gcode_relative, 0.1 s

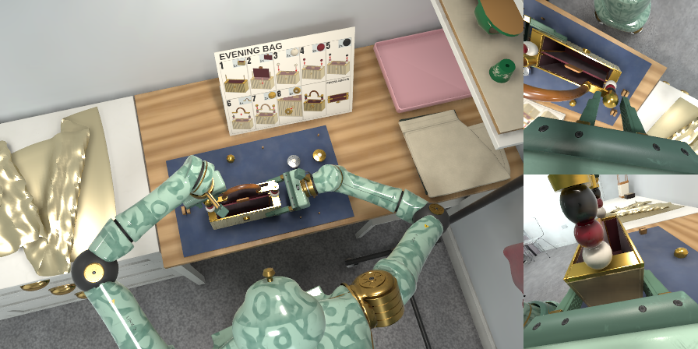R 467 -134 74, 17 93 -32, 98 -17 0, 80. L 496 29 212, -1 -1 -100, -5 100 -1, 35. Base. Camera 148 23 1386, 29 -13 -95, -40 -92 0

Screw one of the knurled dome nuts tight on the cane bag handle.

T1 G91 G1 X0.0 Y0.0 Z0.0 A0.0 B0.0 C0.0 S71.0
T2 G91 G1 X-0.7 Y0.5 Z-0.6 A0.0 B-0.1 C11.9 S35.1
